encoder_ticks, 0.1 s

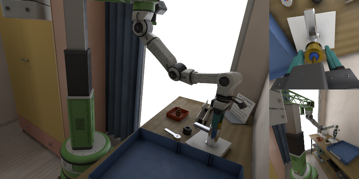R joints 37 43 26 64 -18 -103 171, 657 -490 163, 0 0 -100, 78 63 0, 60. Torso joints 597. Base. Camera 129 -1162 582, 14 93 -34, 99 -13 5
2466,2533,2342,2777,1847,875,3990,60,597,0,0,2048

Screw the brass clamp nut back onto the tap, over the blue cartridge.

2467,2530,2340,2779,1849,876,3752,60,598,0,0,2048
